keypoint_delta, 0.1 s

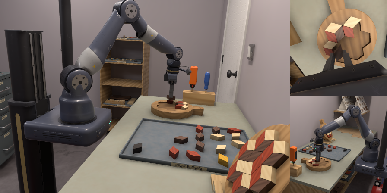R 155 315 1196, -1 100 1, -15 0 -99, 28. Base. Camera 404, 1 27 96, 100 -4 0

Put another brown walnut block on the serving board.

R502504508496500473504499525 B500500500
